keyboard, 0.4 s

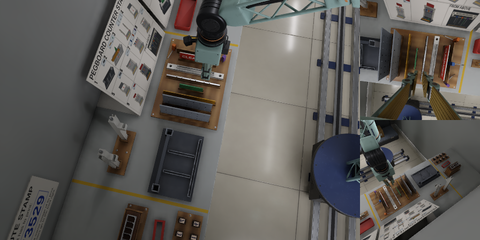R 104 961 515, 3 100 0, 22 0 98, 16. Camera 1096, 0 95 32, 100 0 0

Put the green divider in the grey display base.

> a51 f26 s15
